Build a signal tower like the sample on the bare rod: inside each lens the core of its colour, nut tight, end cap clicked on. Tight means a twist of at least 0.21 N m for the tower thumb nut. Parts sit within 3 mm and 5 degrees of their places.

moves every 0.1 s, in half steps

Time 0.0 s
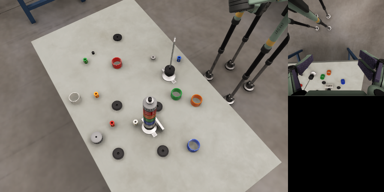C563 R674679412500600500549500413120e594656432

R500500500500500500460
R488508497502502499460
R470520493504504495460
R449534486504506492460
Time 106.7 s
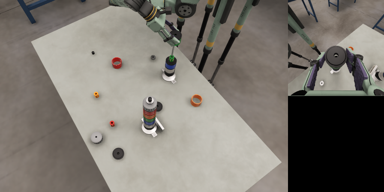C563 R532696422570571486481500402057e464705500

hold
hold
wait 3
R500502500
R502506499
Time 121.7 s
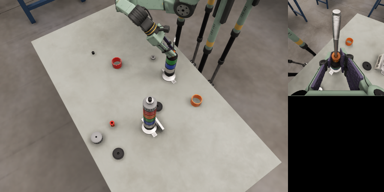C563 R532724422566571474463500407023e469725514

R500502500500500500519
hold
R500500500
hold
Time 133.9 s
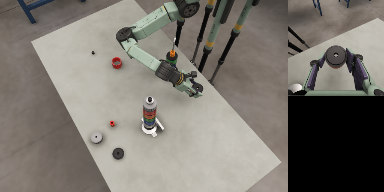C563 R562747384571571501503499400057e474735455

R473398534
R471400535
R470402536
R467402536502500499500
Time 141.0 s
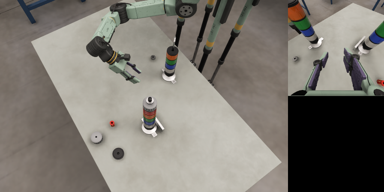C563 R485738394567572482474500404046e465724488

R432532416498522501500
R432536416498524501500
R434538417500524500500
R433538420500528500500
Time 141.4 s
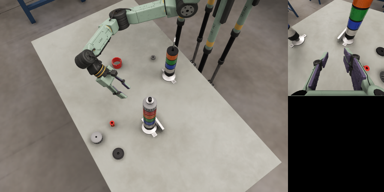C563 R470746377564571471458501409046e466723476

R432542419498532501500
R433546420498534501500
R437550422498534501500
R449550431498532501500
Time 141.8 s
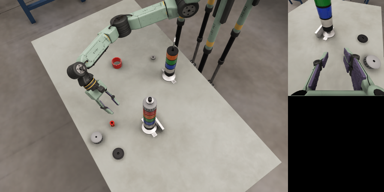C563 R455755360556571457438501421046e468723463

R470544448498524501500
R485536464498516501500
R494528476
R502518486498504501500
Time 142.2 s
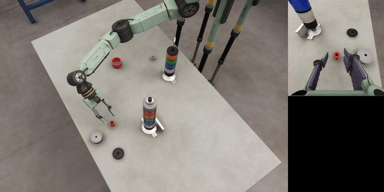C563 R450763352550570450429500429046e470725458

R504510492
R502504499
hold
hold
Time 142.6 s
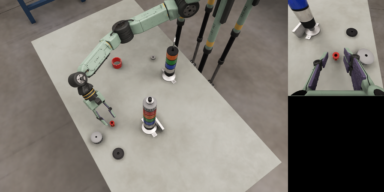C563 R451765352550570449429500430046e470726458

hold
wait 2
R503510498
R506520495
R507524492
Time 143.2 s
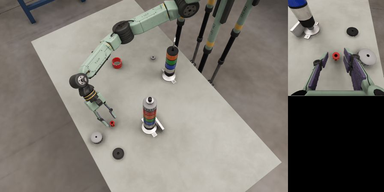C563 R452767351550570449429500430046e471727458

R507524492
R506522495
R506520495
R505514496
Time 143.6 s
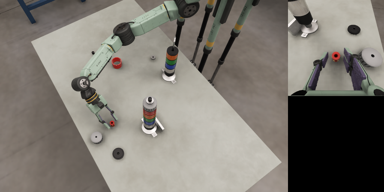C563 R453772350550570449429500430046e472729457

R503510498
hold
hold
hold
R500500500500500500473
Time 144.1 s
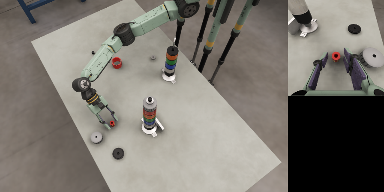C563 R453773349549570449429500430046e472730457

hold
hold
hold
hold
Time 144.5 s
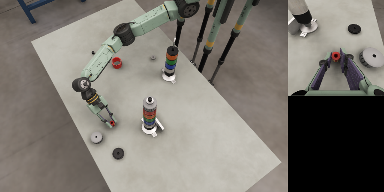C563 R453773349549570449429500430023e472730457

hold
hold
R500500500500500500493
R503486500500500500504
R508464504
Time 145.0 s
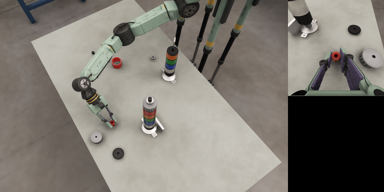C563 R454771349549570449429500430023e472729457

R521442517
R539426531500498500500
R553424540
R564428547502496499500
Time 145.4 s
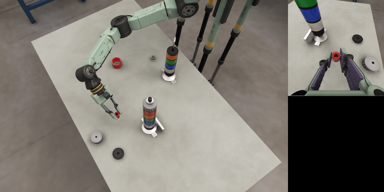C563 R463755356549571449429499430023e468727468

R569436550
R573438552500496497500
R574440554500496497500
R573442552502494499500
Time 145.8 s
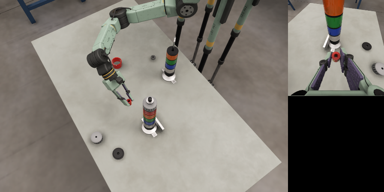C563 R479742367550571450430499428023e465725481

R572442551
R572440551500496497500
R573438552500494497500
R570438552
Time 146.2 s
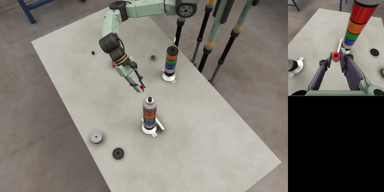C563 R494729378552571452432500426023e465721490

R569436550500494500500
R569434550500492500500
R569432550500492497500
R566432550500494497500
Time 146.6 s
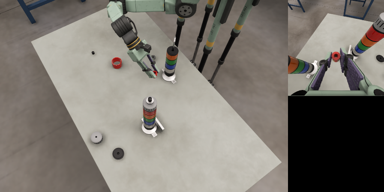C563 R510715389554571454435500424023e464715496

R565432548500492497500
R564432549502492499500
R564430554500492500500
R564432557499492498500
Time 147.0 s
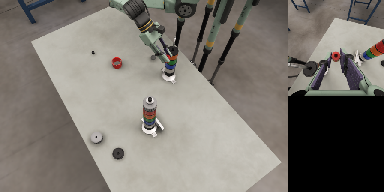C563 R524700401555571457439499421023e464706498

R560434562500490497500
R554438567500488497500
R547448565500488500500
R536464553500490500500
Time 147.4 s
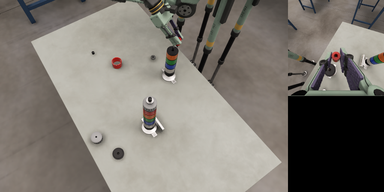C563 R535688414558571461445499416023e465700501

R525482539500492497500
R513496523
R507502512
R504504505500498500500
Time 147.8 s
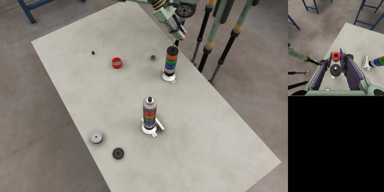C563 R538688419560571463447500415023e465700503

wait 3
R500500500
hold
hold
R485500509
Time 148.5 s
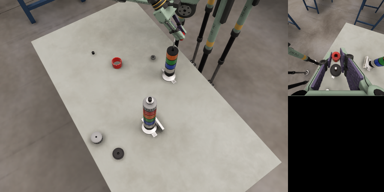C563 R538688419560571463448500415023e465700503

R471500518
R471500518
R480502513e504506515
R489504506e503502513
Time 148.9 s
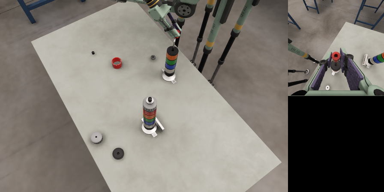C563 R532688422560570463448500415023e466704507

R494508502
R498510501
R500514500
R500526500
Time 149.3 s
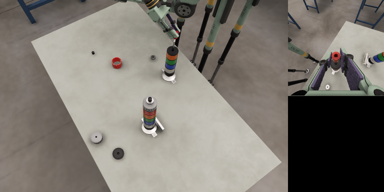C563 R532690423560571463448500415023e466705508

R500538500
R500550500
R500558500
R498562501
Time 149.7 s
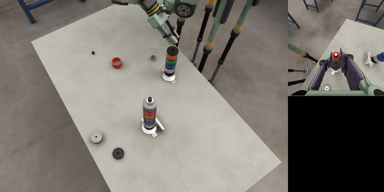C563 R532701422560571463448500415023e467714511

R498560501
R500548500
R500536500
R500522500
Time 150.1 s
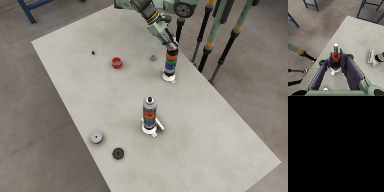C563 R532712422560570463448500415023e469722513

R500512500
hold
R500502500
hold
hold
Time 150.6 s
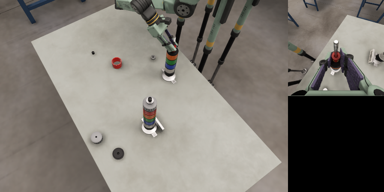C563 R532713423560571463448500415023e469724514

R500500500500500500519
hold
hold
hold
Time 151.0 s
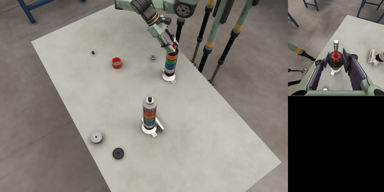C563 R532713423560571463448500415042e469724514

hold
hold
R491492505500500500535
R476478511
R454466515502502503500
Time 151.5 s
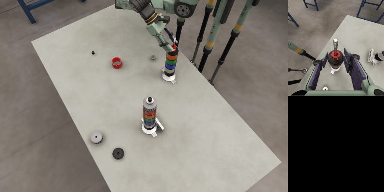C563 R529711424560570463448500415049e469723515

R433458514505506506500
R418456505506510508500
R411462493510512513500
R410466488513514517500
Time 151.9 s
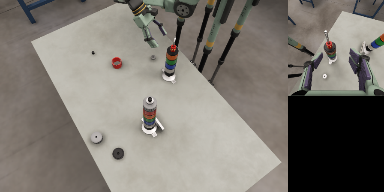C563 R513702425553576462442500418077e469714516

R411458490514514522500
R414450496517512525500e506388501
R420444501521508527500e523354513
R424440506522508526500e532356506
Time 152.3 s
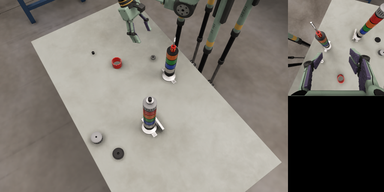C563 R494692424537588470436500423077e470690517

R426438506521508527500e529384485
R432442507520506525500
R449454506516504521500
R466470506511502514500
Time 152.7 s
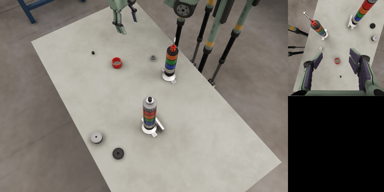C563 R480680426520596481432500426077e475671512

hold
hold
hold
hold
B500501500
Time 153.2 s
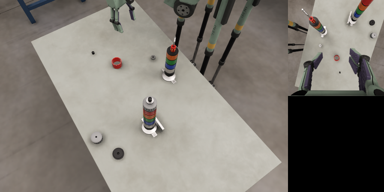C563 R478678427518597483432500426077e475669511

B501504500
B501509500
R499500498 B502514500
B503518500
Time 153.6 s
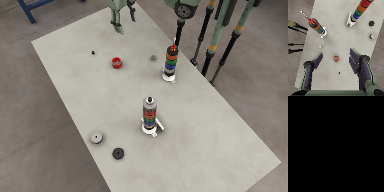C563 R480678423518597483432500426077e477669508

B504522500
B504526500
B504530500
B505533500
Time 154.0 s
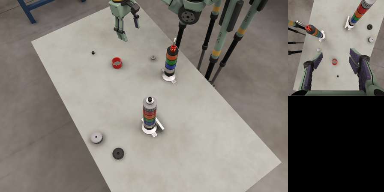C563 R484678413518597483432500426077e481669498

B505536500
B506538501
B506540501
B506541500
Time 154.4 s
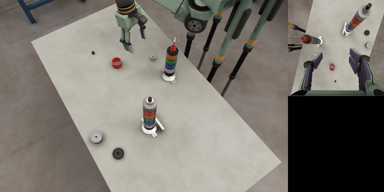C563 R490678397518597483432500426077e488669482

B506542500
B507544500
B507543500
B507543500
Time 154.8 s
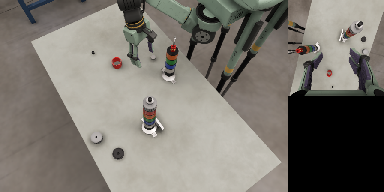C563 R498678380518597483432500426077e495669465

B506541500
B506540500
B506539500
B505537500
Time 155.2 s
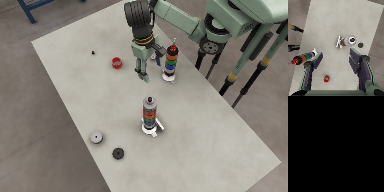C563 R505678363518597484432500426077e502669448

B505534501
B505530501
B504527500
B503523500
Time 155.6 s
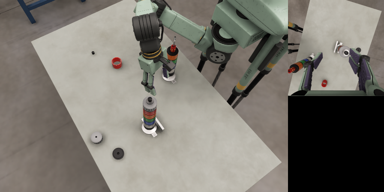C563 R510678350518597484432500426077e507669435

B503519500
B502514500
B501510500
B501506500
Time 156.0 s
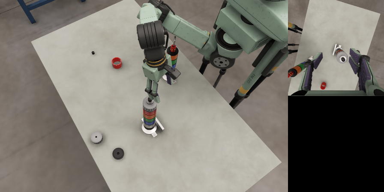C563 R513678344518597484432500426077e510669429

hold
hold
hold
hold
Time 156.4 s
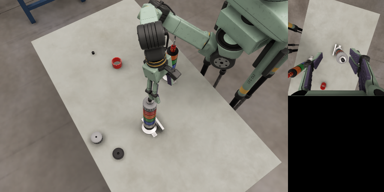C563 R513678344518597483432500426077e510669429

hold
hold
hold
R485508481501500502500
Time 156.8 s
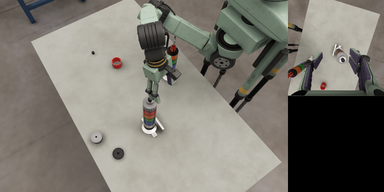C563 R513678344517597484432500426077e510669429

R468518459502500503500
R454530437505498504500
R444538427506498505500
R439546424505500506500
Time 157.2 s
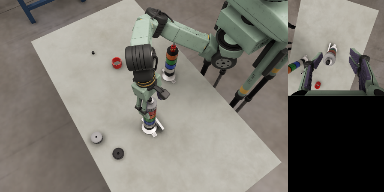C563 R502685330515598488433501426077e507670417

R439550424503500508500
R439556428503500508500
R440560432503502508500
R441568440505504509500
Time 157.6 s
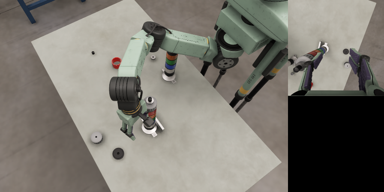C563 R489698315511599492433501426077e505673401

R440576445505504509500
R442584454503506508500
R449590466503508508500
R454598477503510508500
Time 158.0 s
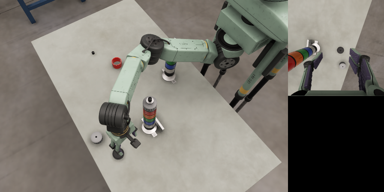C563 R477717306506600495429501429077e504680391

R459602489502510506500
R464604500502510506500
R469604509502512506500
R473606514502512503500
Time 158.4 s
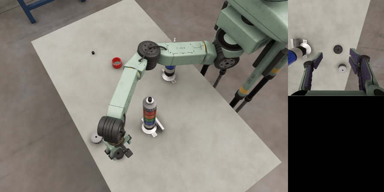C563 R469739307503600497424500436077e501690391

R474604512502512503500
R476608511502510503500
R477602510502510503500
R480584510501508502500
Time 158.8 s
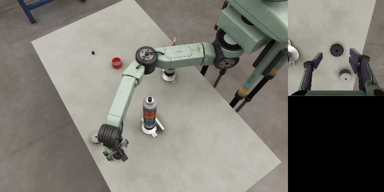C563 R464762309501600500419501442077e499701392

R488560507501506502500
R492540503
R497524500
R498514501
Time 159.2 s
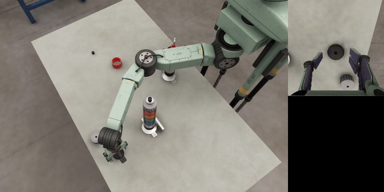C563 R463770310501600500418501443077e499705392

R500506500
R500502500
hold
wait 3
R501508502
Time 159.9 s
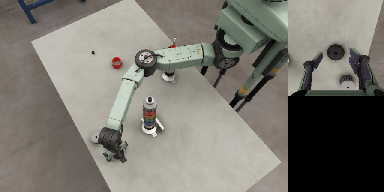C563 R463770310500600500418500443077e499706392

R501516502
R501520502
R500518500
R500514500
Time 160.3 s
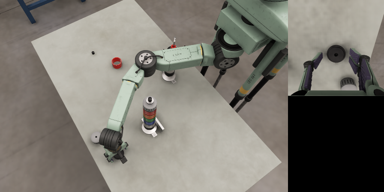C563 R463774310500600500418500443077e499708393

R500510500
hold
hold
hold
R500500500500500500476
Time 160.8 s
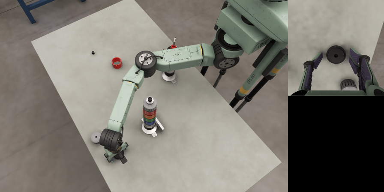C563 R463775310500600500418500443077e499708393

hold
hold
hold
hold
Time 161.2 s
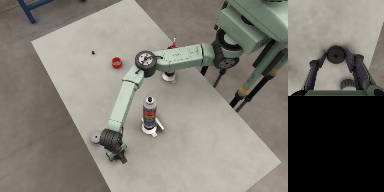C563 R463775310500600500418500443056e499708393

hold
R500488500
R498464501
R496434505
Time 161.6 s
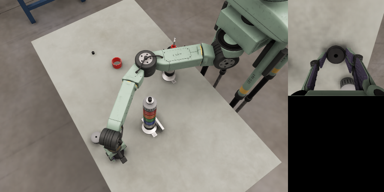C563 R463772310500600500418500443056e499706393

R495410509
R493398513
R491394515
R491396517
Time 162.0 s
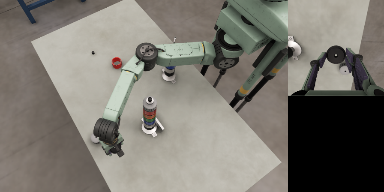C563 R461751313500600500418500443056e500696395

R489394519
R490396523
R491398527
R495404536
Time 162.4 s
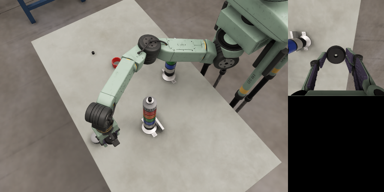C563 R459728318500600500418500443056e502685396

R502408549
R508416559
R513420569
R519428577500502500500
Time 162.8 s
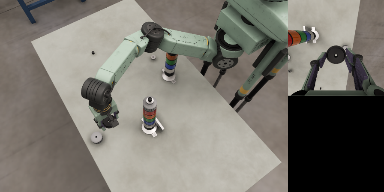C563 R461709330500600500418500443056e504675405

R524440580
R524452577
R519466564
R513480543
